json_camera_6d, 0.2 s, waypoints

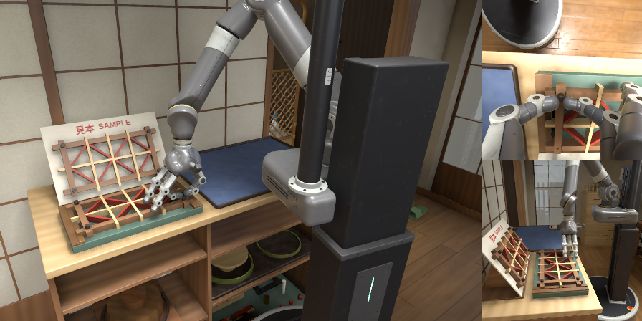R -189 118 1130, -6 92 39, -82 17 -54, 6, tips 0 -17 158, 30 110 168, 0 12 160, -30 111 167. Base. Camera 1432, 3 -91 -41
{"arm": {"position": [-0.189, 0.118, 1.130], "rotation": [0.563, 0.352, -0.748, -0.824, 0.172, -0.539], "gripper": 0.006, "thumb": [0.000, -0.017, 0.158], "index": [0.030, 0.110, 0.168], "middle": [0.000, 0.012, 0.160], "ring": [-0.030, 0.111, 0.167]}, "base": [0.000, 0.000, 0.000]}

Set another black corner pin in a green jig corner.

{"arm": {"position": [-0.189, 0.119, 1.131], "rotation": [0.564, 0.352, -0.747, -0.824, 0.184, -0.536], "gripper": 0.000, "thumb": [0.000, -0.012, 0.155], "index": [0.030, 0.111, 0.168], "middle": [0.000, 0.005, 0.157], "ring": [-0.030, 0.111, 0.167]}, "base": [0.000, 0.000, 0.000]}
